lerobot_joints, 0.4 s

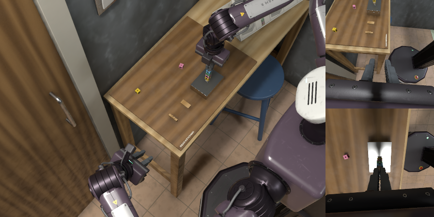R joints 122 34 -118 108 -73 22 66, 461 -146 151, 0 0 -100, -100 -7 0, 3. L joints 51 83 -44 108 -77 39 30, 413 268 171, 0 -71 -70, -100 1 0, 22. Torso joints 692. Base. Camera 110 507 1361, 28 -31 -91, -77 -64 -2
{"right_j1.pos": 122.0, "right_j2.pos": 34.4, "right_j3.pos": -118.4, "right_j4.pos": 108.2, "right_j5.pos": -72.9, "right_j6.pos": 21.7, "right_j7.pos": 66.5, "right_grip.pos": 3, "left_j1.pos": 50.6, "left_j2.pos": 83.0, "left_j3.pos": -43.9, "left_j4.pos": 108.3, "left_j5.pos": -76.7, "left_j6.pos": 38.6, "left_j7.pos": 30.3, "left_grip.pos": 20, "t1.pos": 691.5, "forward.pos": 0.0, "left.pos": 0.0, "turn_left.pos": 0.0}

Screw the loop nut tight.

{"right_j1.pos": 122.0, "right_j2.pos": 34.6, "right_j3.pos": -118.4, "right_j4.pos": 108.5, "right_j5.pos": -72.9, "right_j6.pos": 21.6, "right_j7.pos": 76.5, "right_grip.pos": 5, "left_j1.pos": 50.6, "left_j2.pos": 83.0, "left_j3.pos": -43.9, "left_j4.pos": 108.4, "left_j5.pos": -76.6, "left_j6.pos": 38.6, "left_j7.pos": 30.4, "left_grip.pos": 20, "t1.pos": 691.5, "forward.pos": 0.0, "left.pos": -0.1, "turn_left.pos": 0.0}
